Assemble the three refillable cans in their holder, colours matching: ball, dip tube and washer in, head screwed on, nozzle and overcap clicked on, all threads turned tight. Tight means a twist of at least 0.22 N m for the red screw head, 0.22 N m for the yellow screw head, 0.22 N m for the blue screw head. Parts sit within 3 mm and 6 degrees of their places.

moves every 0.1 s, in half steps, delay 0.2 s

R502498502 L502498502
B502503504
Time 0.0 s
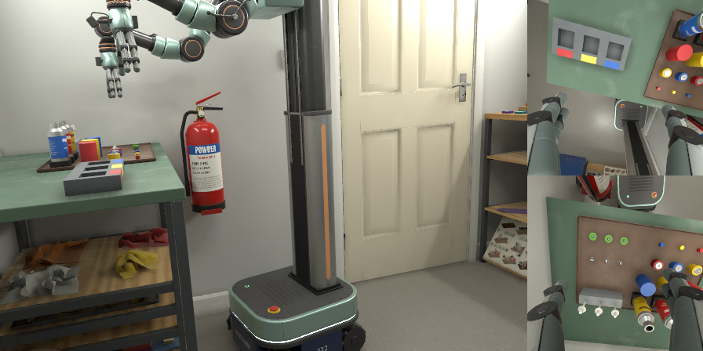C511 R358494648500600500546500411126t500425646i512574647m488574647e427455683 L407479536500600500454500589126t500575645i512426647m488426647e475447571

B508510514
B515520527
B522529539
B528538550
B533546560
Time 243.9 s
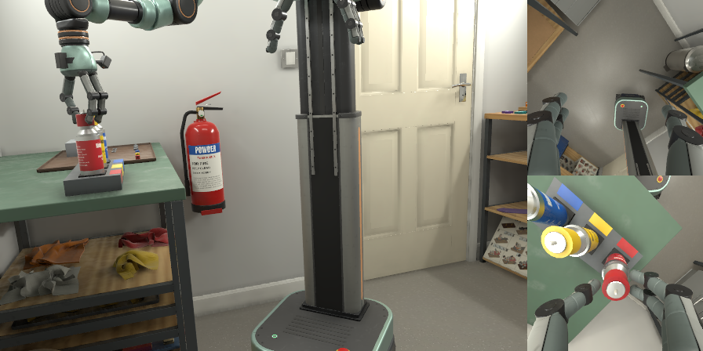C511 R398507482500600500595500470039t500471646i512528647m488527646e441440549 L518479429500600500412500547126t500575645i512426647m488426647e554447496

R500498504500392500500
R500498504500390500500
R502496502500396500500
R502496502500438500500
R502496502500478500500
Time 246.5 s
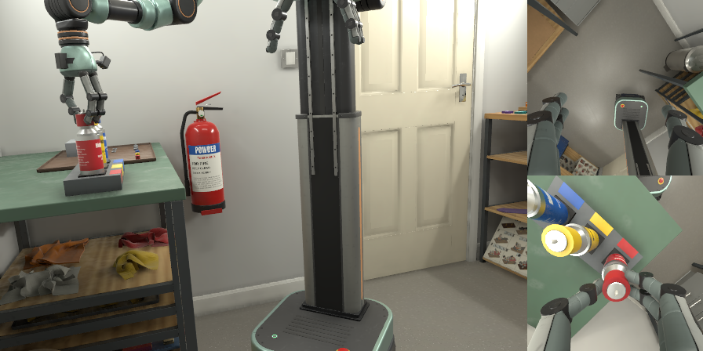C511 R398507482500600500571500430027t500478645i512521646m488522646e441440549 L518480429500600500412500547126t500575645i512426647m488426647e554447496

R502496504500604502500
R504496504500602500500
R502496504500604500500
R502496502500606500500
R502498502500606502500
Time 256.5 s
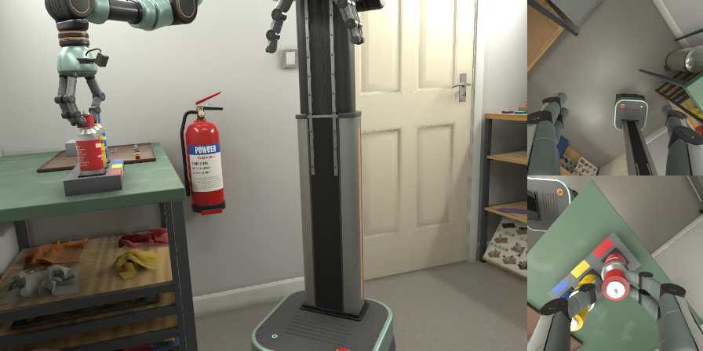C511 R399507481500600500437500422027t500477645i512521646m488521647e441440549 L518480429500600500412500547126t500575645i512426647m488426647e554447496

R502496504500604500500
R502496504500604500500
R502496502500604500500
R502496502500604500500
R502496502500606500500
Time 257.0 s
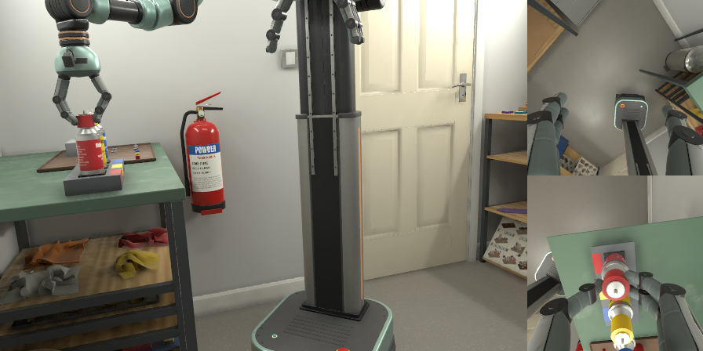C511 R398507481500600500400500497027t500477645i512521646m488521647e441440549 L518479429500600500412500547126t500575645i512426647m488426647e554447496

R502496502500604500500
R502496504500604502500
R502496504500604502500
R502496504498602500500
R500496502498604500500
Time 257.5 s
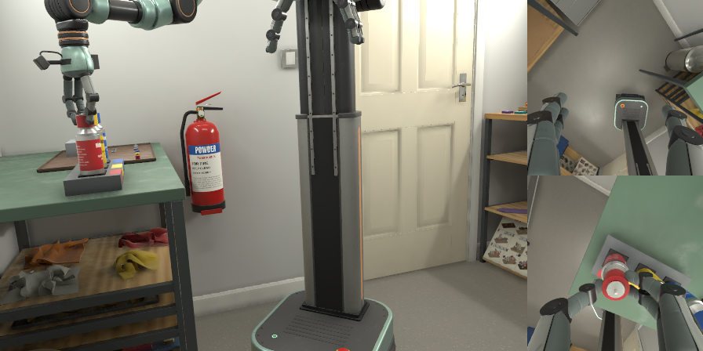C511 R399507481500600500449500586027t500477645i512521646m488521647e441440549 L518479429500600500412500547126t500575645i512426647m488426647e554447496

R500496504500606500500
R502496504500606500500
R502496502500578500500
R502496502500538500500
hold
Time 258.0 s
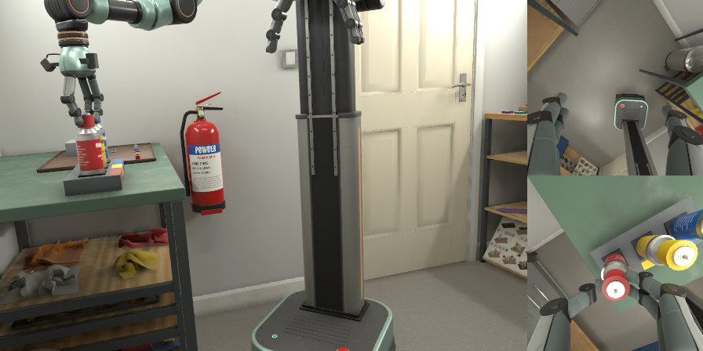C511 R398507481500600500530500595027t500477645i512521646m488521647e441440549 L518479429500600500412500547126t500575645i512426647m488426647e554447496

hold
R502496504500498502500t500510497i500492497m500491497
R502496504500494500500t500503499i500497499m500497499
R502496504500490500500t500499500i500501500m500501500
R502496504500482500500t500498500i500502500m500502500
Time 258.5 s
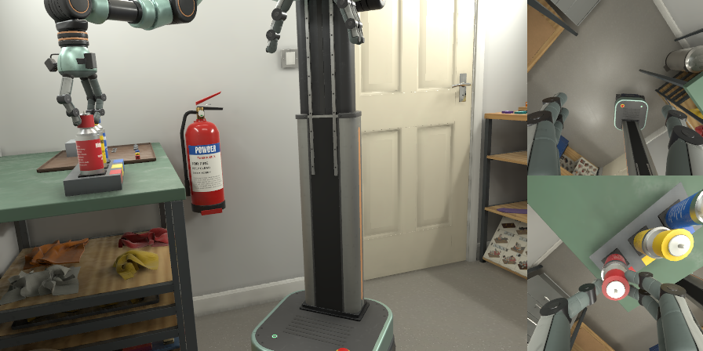C511 R398507481500600500530500595028t500476645i512521646m488522647e441439549 L518479429500600500412500547126t500575645i512426647m488426647e554447496

R504496504500448500500t500497500i500503500m500503500
R502496504500412500500t500496500i500504500m500504500
R502498504500394500500t500496500i500505500m500505500
R502498502500392500500t500498500
R502498502500390500500i500502500m500502500
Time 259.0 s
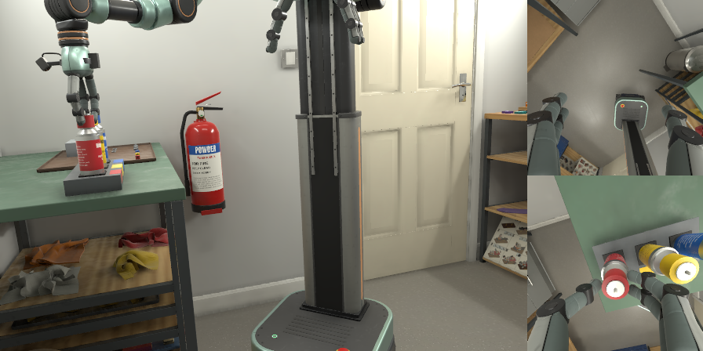C511 R398507481500600500473500596038t500471646i512526647m488526647e441440549 L518479429500600500412500547126t500575645i512426647m488426647e554447496

R502496502500390500500
R502498504500390500500
R504498504500390500500
R502496504500390500500
R502496504500390500500
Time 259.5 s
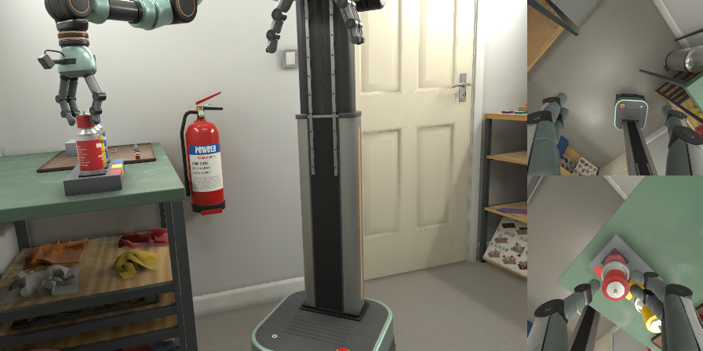C511 R398507481500600500404500526040t500471646i512528647m488528647e441440549 L518480429500600500412500547126t500575645i512426647m488426647e554447496

R502498504500390500500
R502498504500392498500
R502498504500390498500
R500496504500388500500
R502496504500390500500
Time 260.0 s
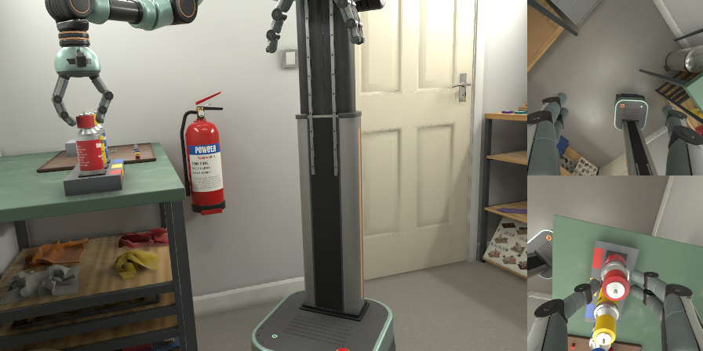C511 R398507481500600500427500431040t500471646i512528647m488528647e441440549 L518479429500600500412500547126t500575645i512426647m488426647e554447496

R502496504500392500500
R502498504500390500500
R502498504500390500500
R502498504500388500500
R502496504500390500500
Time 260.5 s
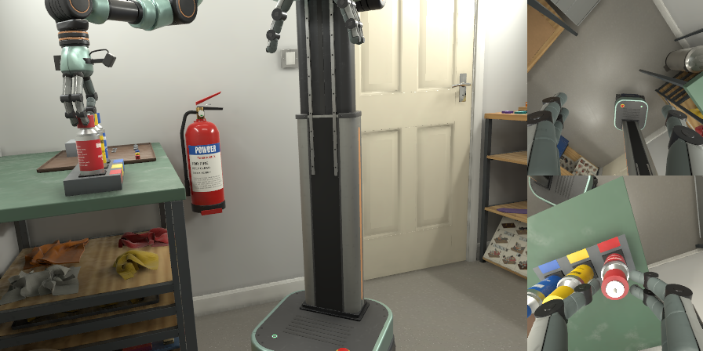C511 R398507482500600500521500402040t500471646i512528647m488528647e441440549 L518479429500600500412500547126t500575645i512426647m488426647e554447496

R500496504500392500500
R500498502500390500500
R502498502500390500500
R502496502500392500500
R502496502500392500500
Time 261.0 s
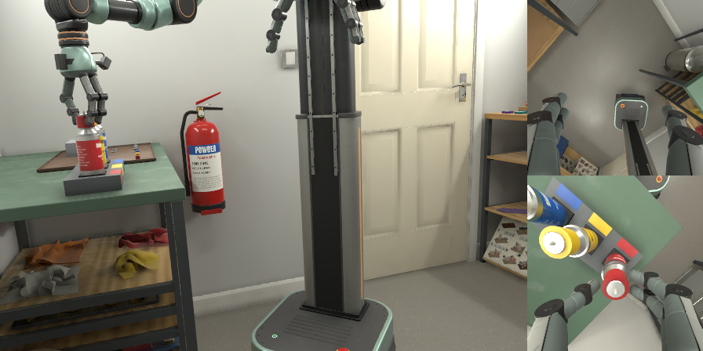C511 R398507482500600500597500477040t500471646i512528647m488528647e441440549 L518479429500600500412500547126t500575645i512426647m488426647e554447496

R502496502500388500500
R502498504500392500500
R502498504500398500500
R502498504500436500500
hold
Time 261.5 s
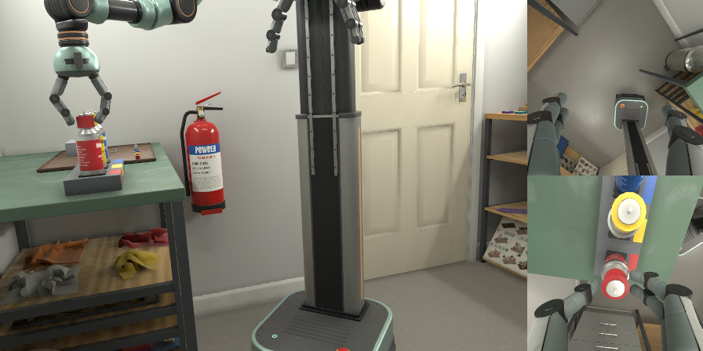C511 R398507481500600500578500563040t500471646i512528647m488528647e441440549 L518479429500600500412500547126t500575645i512426647m488426647e554447496

R502496502
hold
Rt500504500i500496500m500495500
Rt500505500i500495500m500494500
Rt500505500i500495500m500494500
Rt500505500i500495500m500494500
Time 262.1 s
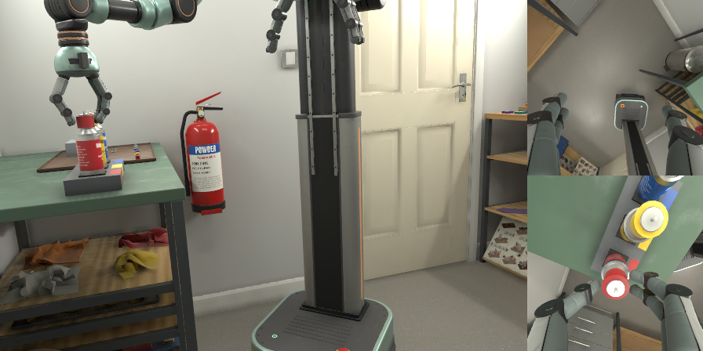C511 R398507481500600500571500570037t500472646i512526647m488526647e441439549 L518479429500600500412500547126t500575645i512426647m488426647e554447496

Rt500501500i500495500m500494500
Ri500499500m500498500
Rt500512496i500492497m500491496
Rt500524490i500484494m500483493
R502498504500506500500t500531485i500478491m500477490
R502496504500544500500t500529486
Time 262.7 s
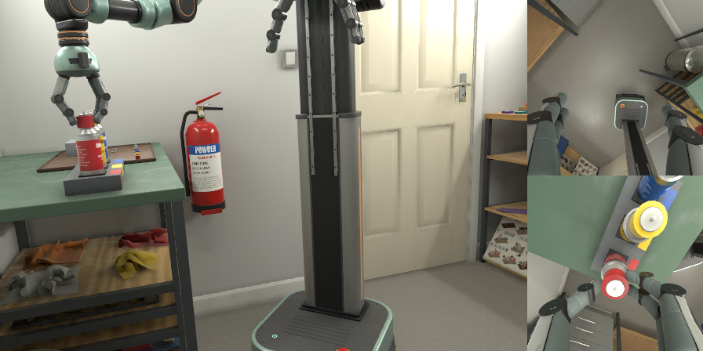C511 R398507481500600500571500570028t500476645i512521646m488521647e441439549 L518479429500600500412500547126t500575645i512426647m488426647e554447496

R502496504498586500500m500477491
R502496504498604502500
R502496504500610502500
R502496504500612500500
R502496502500608500500
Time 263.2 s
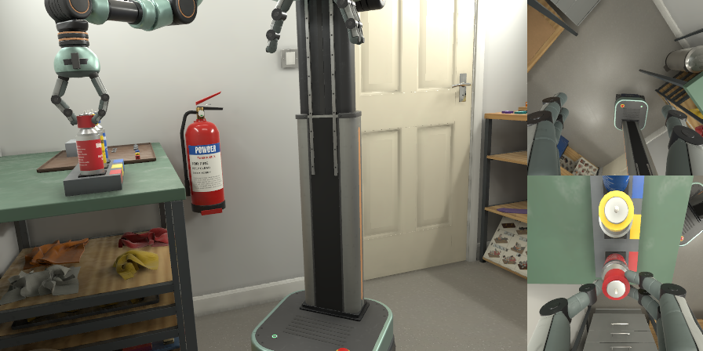C511 R398508482500600500599500514025t500478644i512521646m488520646e441440549 L518479429500600500412500547126t500575645i512426647m488426647e554447496

R502496504500608500500
R502496504500612502500
R502496504500610502500
R502496504498610500500
R502496504498610500500
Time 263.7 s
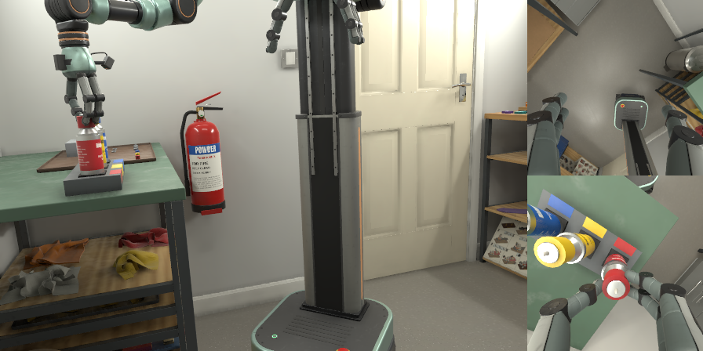C511 R398508482500600500563500423025t500478644i512521646m488520646e441440549 L518480429500600500412500547126t500575645i512426647m488426647e554447496

R502496504500610500500
R504498502500608500500
R502498502500608500500
R502496504500612500500
R502496504500602500500
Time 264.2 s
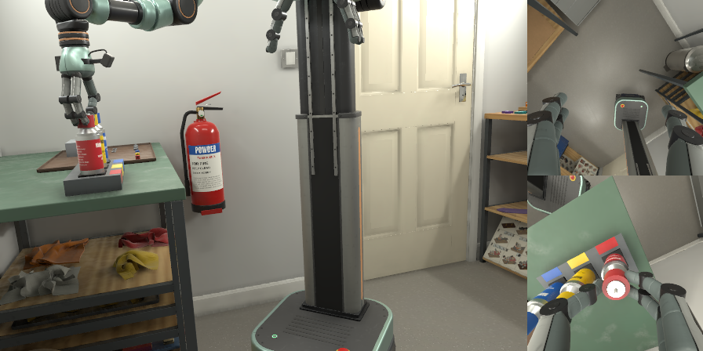C511 R398508481500600499457500410025t500478644i512521646m488520646e441440549 L518479429500600500412500547126t500575645i512426647m488426647e554447496

R502496504500566500500
hold
hold
R502496502500502500500
hold
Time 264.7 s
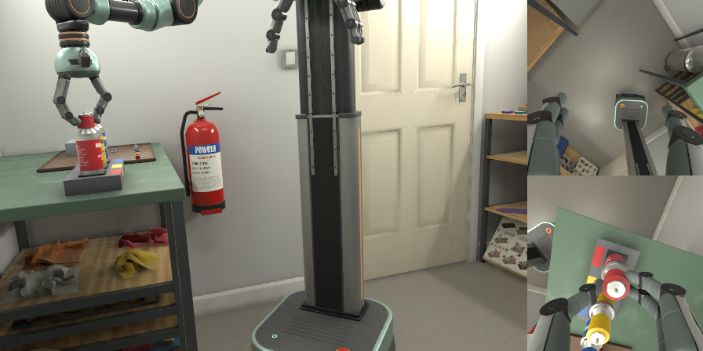C511 R399508481500600499421500439025t500478644i512520646m488520646e441440549 L518480429500600500412500547126t500575645i512426647m488426647e554447496

hold
hold
hold
hold
hold
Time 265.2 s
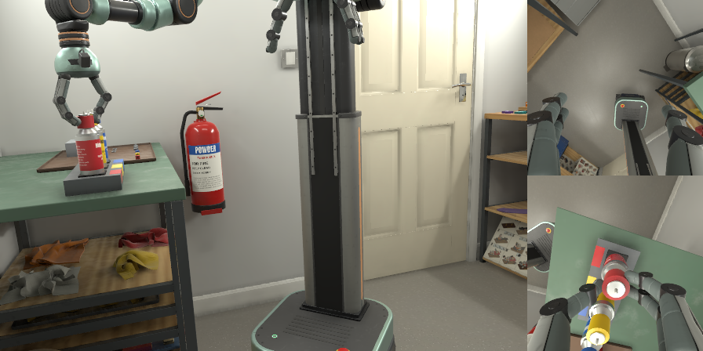C511 R398508481500600500421500439025t500478644i512520646m488520646e441440549 L518479429500600500412500547126t500575645i512426647m488426647e554447496

hold
R502496504
hold
hold
hold
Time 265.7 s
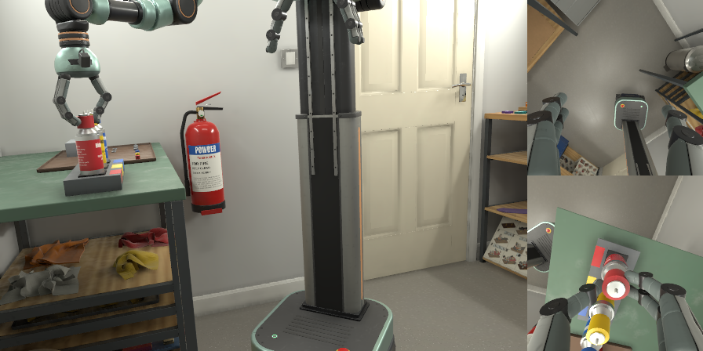C511 R398508481500600499421500439025t500478644i512520646m488520646e441440549 L518479429500600500412500547126t500575645i512426647m488426647e554447496

hold
hold
R502494504t500514495i500489496m500488496
Rt500499500i500499500m500499500
R502492504t500499500i500501500m500501500
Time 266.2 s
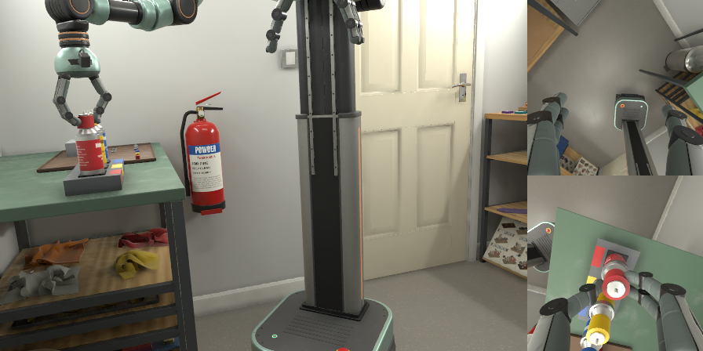C511 R398508481500600499421500439026t500478644i512520646m488521647e441440549 L518479429500600500412500547126t500575645i512426647m488426647e554447496

R502488504t500498500i500503500m500503500
R502466504t500498500i500504500m500503500
R502442506t500497500i500504500m500503500
R502440526500498500500t500498500m500504500
R502452552498492500500i500503500
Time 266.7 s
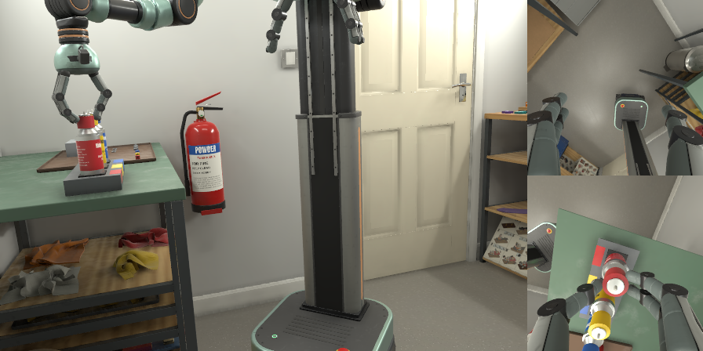C511 R398501482500600499420500440034t500474645i512524646m488524647e441441550 L518479429500600500412500547126t500575645i512426647m488426647e554447496

R501472580498490500500t500499500
R500490598498490500500
R499500606498490500500i500501500
R499504608498490502500t500499501
R501506604498492502500
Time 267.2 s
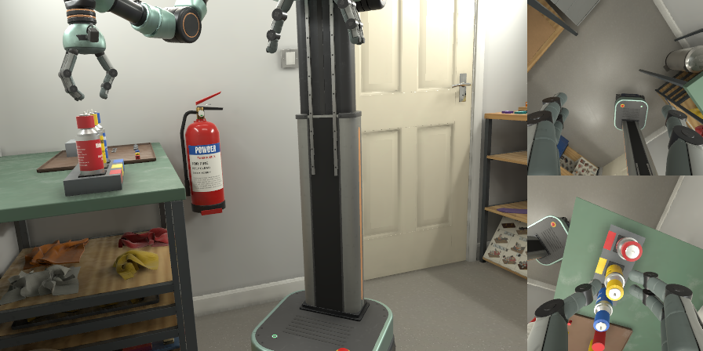C511 R399494500499600497425498434038t500472645i512527646m488527647e440455571 L518480429500600500412500547126t500575645i512426647m488426647e554447496

R501508604500492500500
R499512604502490500500
R496516603502490500500
R492524601502490500500
R490532599504490498500
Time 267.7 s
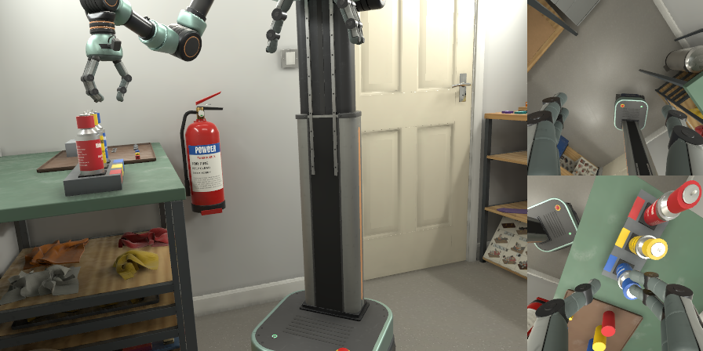C511 R398497528498600496431496427039t500471646i512528646m488528647e433457603 L518479429500600500412500547126t500575645i512426647m488426647e554447496

R488536597504490498500
R488538595502490500500
R486540597502490500500
R488540595502490500500
R488540595502490500500
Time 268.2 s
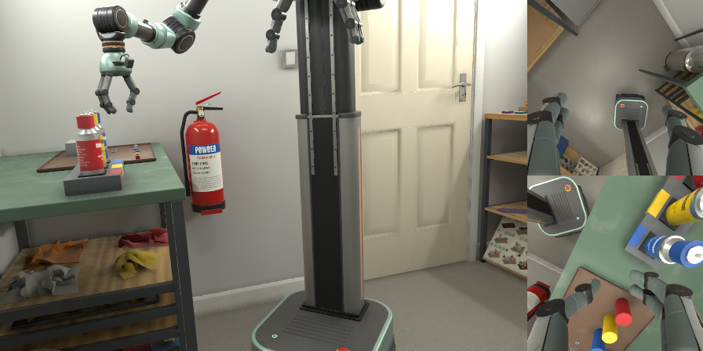C511 R395508557499600499439499421039t500471646i512528646m488528647e424443632 L518479429500600500412500547126t500575645i512426647m488426647e554447496

R488540595502490500500
R486540595502490500500
R486540595502490500500
R489542591500490500500
R491546589500492500500
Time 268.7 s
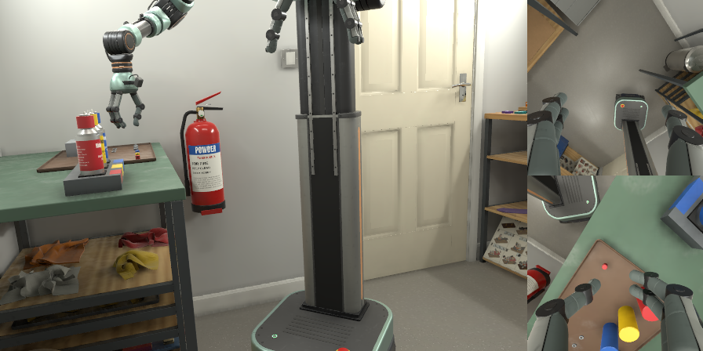C511 R391519581499600501446500416039t500471646i512528646m488528647e417420646 L518479430500600500412500547126t500575645i512426647m488426647e554447495

R494552575496492502500
R496554554494492504500
R498544530
R503528510
R504514500500500500500
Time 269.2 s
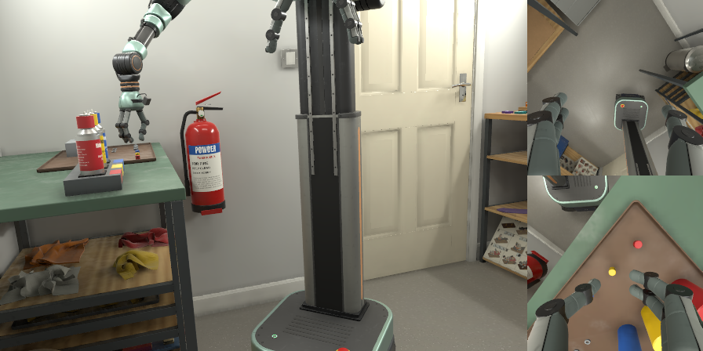C511 R389533600498600498453497412039t500471646i512528646m488528647e422421651 L518479430500600500412500547126t500575645i512426647m488426647e554447495

hold
hold
hold
hold
hold
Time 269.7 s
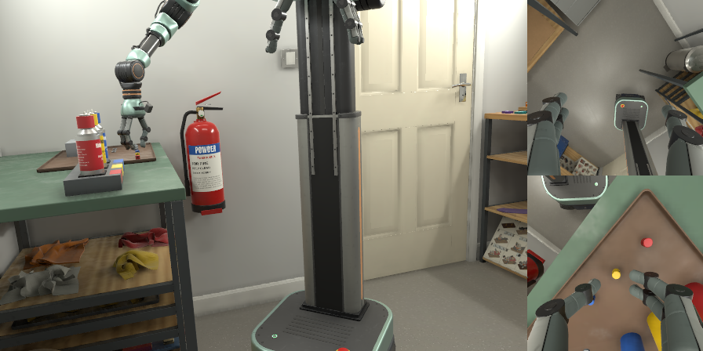C511 R389536600498600498453497412039t500471646i512528646m488528647e424425651 L518479429500600500412500547126t500575645i512426647m488426647e554447495

hold
R504498498
hold
R502498500
hold
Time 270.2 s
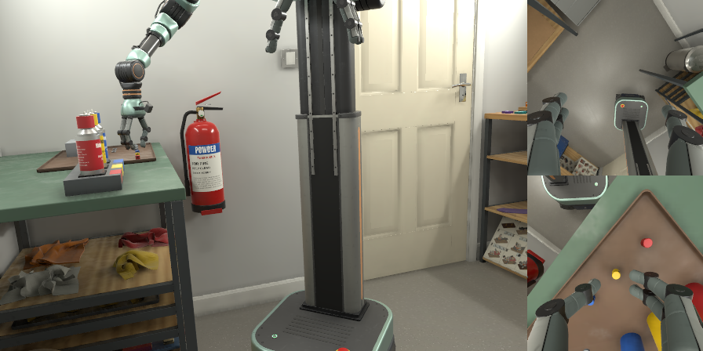C511 R389536600498600498453497412039t500471646i512528646m488528647e424425651 L518479429500600500412500547126t500575645i512426647m488426647e554447495

hold
Rt500506500i500492501m500494500
Ri500490501
Rt500506500i500495500m500494500
Rt500506500i500496500m500494500
Rt500508497i500494498m500494498
Rt500503500i500498500m500497500
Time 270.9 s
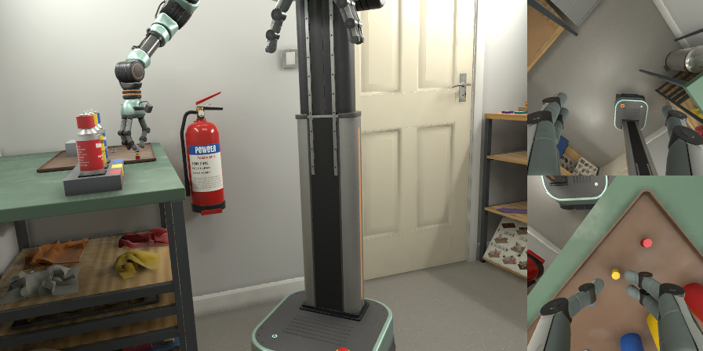C511 R389536600498600498453497412027t500477646i512520647m488522647e424425651 L518479429500600500412500547126t500575645i512426647m488426647e554447495

R502504502m500499500
R504518502
R504524502
R504522502
R504516502
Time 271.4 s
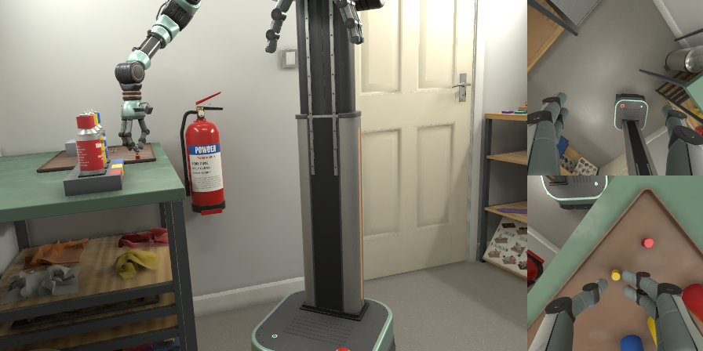C511 R389540600498600498453497412020t500481646i512518647m488518647e427430650 L518479429500600500412500547126t500575645i512426647m488426647e554447495

hold
hold
hold
R502498500t500506500i500495500m500495500
hold
Rt500506500i500494500m500495500
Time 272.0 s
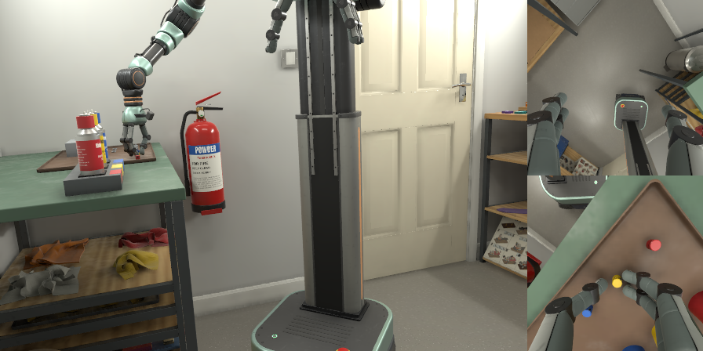C511 R389542600498600498453497412018t500482646i512517647m488517647e429433649 L518479429500600500412500547126t500575645i512426647m488426647e554447495

Rt500506500i500494500m500495500
Rt500506500i500494500m500495500
Rt500501500i500499500m500495500
Rt500500499m500495500
Rt500505498i500495498m500498499
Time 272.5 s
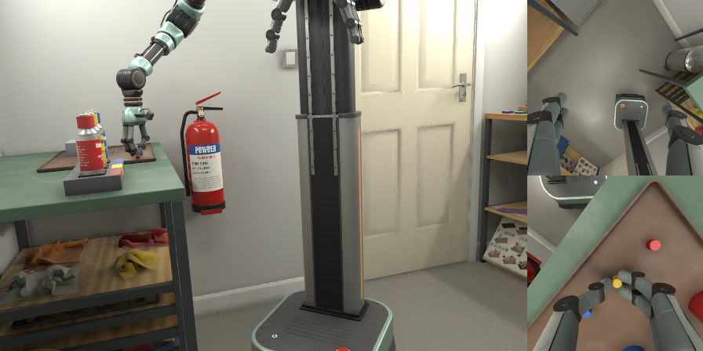C511 R389542600498600498453497412005t500489647i512512648m488510647e429433649 L518479429500600500412500547126t500575645i512426647m488426647e554447495

R502488502m500500499
R502468502
R503448488i500496499m500499499
R503434464504498498500
R505430437
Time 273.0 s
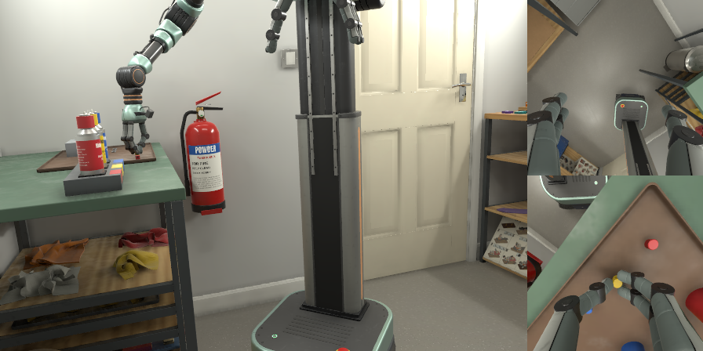C511 R389538600498600498453497412004t500490646i512511647m488511647e424426650 L518479429500600500412500547126t500575645i512426647m488426647e554447495

R505434417504498498500
R505442411
R507448409
R509450409498500500500
R508448405
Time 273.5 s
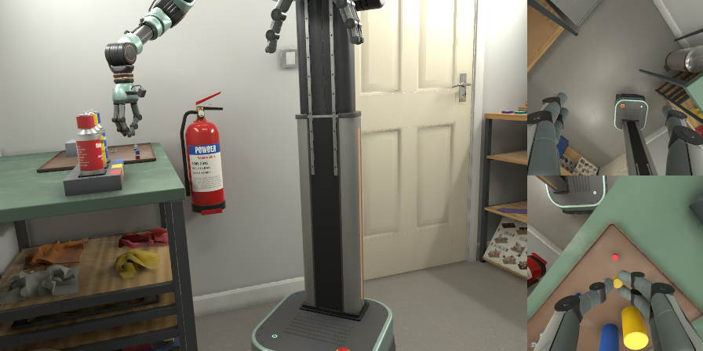C511 R390520578499600501454501411004t500490646i512512648m488511647e420429643 L518479429500600500412500547126t500575645i512426647m488426647e554447495

R508448403498500500500
R508450405498500500500
R508450405498500500500
R508450403498500502500
R508450403496502502500
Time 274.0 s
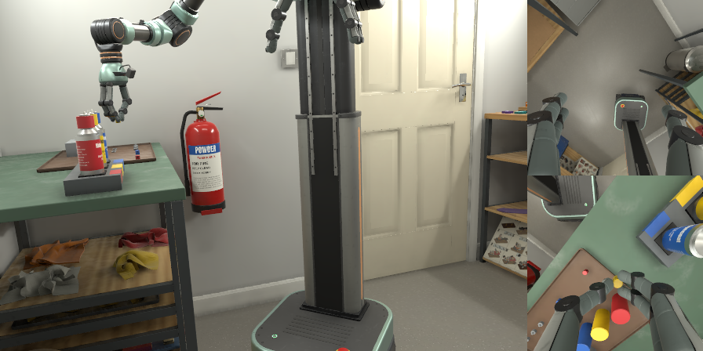C511 R391508554499600499454499411004t500490646i512512648m488511647e425447624 L518479429500600500412500547126t500575645i512426647m488426647e554447496

R508452405
R508456405
R508462403498500502500
R508468401
R508476401
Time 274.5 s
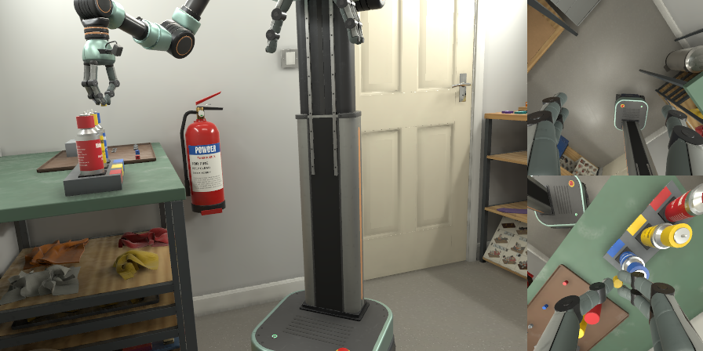C511 R392495524498600497453497412004t500490646i512512648m488511647e431456593 L518479429500600500412500547126t500575645i512426647m488426647e554447496

R507490411
R505512433502500502500
R503522462
R503520488
R502514502
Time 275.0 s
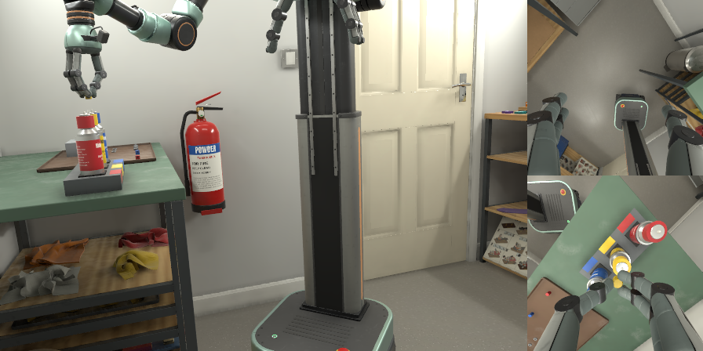C511 R393495503498600499453498412004t500490646i512512648m488511647e437453570 L518480429500600500412500547126t500575645i512426647m488426647e554447496

hold
hold
hold
R502498500
hold
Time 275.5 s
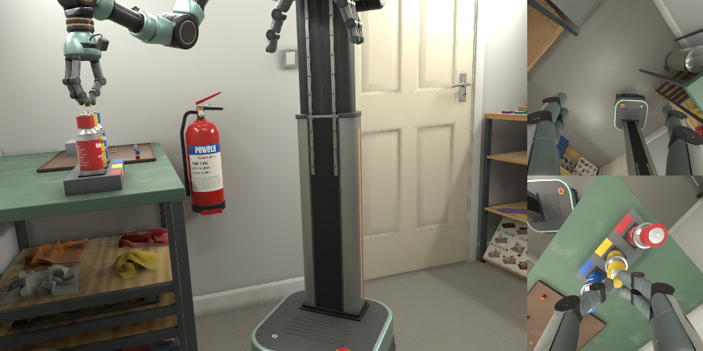C511 R393497504498600498453497412004t500490646i512512648m488511647e437453570 L518479430500600500412500547126t500575645i512426647m488426647e554447496

hold
R502500502
R502504502
R502504502500502500500
R502504502
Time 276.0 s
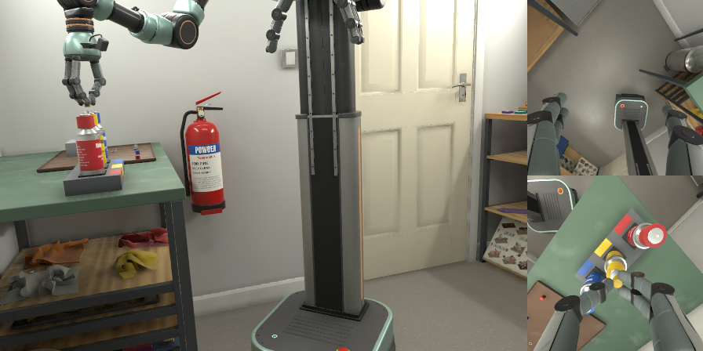C511 R393498503498600498453497412004t500490646i512512648m488511647e437453570 L518479429500600500412500547126t500575645i512426647m488426647e554447496

hold
hold
hold
R500498504500500498500
R498498504500500494500
hold
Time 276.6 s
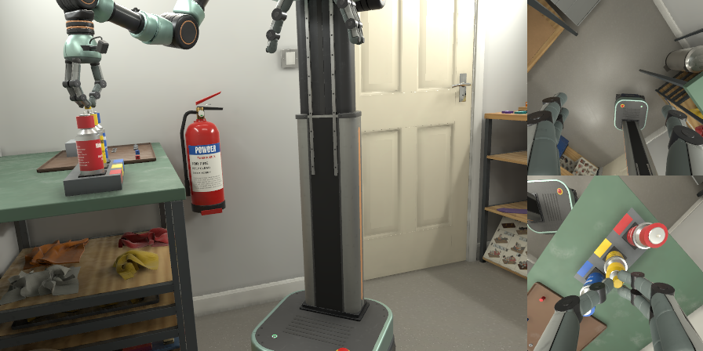C511 R393498503498600498453497412004t500490646i512512648m488511647e437453570 L518479429500600500412500547126t500575645i512426647m488426647e554447496

hold
hold
hold
R502498504498500502500
R502500504
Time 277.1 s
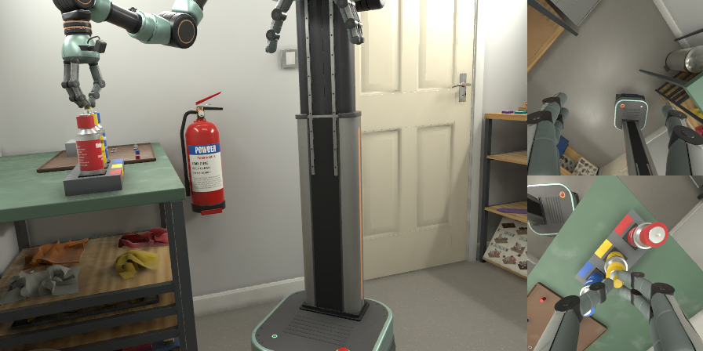C511 R392498503500600498452498412004t500490646i512512648m488511647e436452570 L518479429500600500412500547126t500575645i512426647m488426647e554447496

R502502504
R502500502498498502500
R502500502494498504500
R504502504489500507500
R504502506487502507500
